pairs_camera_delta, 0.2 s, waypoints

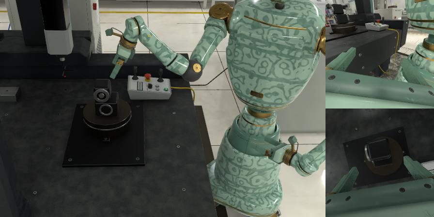R -204 -170 1551, -47 73 50, -3 -58 81, 110. L 421 146 1579, -70 -37 60, 69 -15 71, 110. Camera 1093, 3 -81 -58

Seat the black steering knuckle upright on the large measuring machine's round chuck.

done
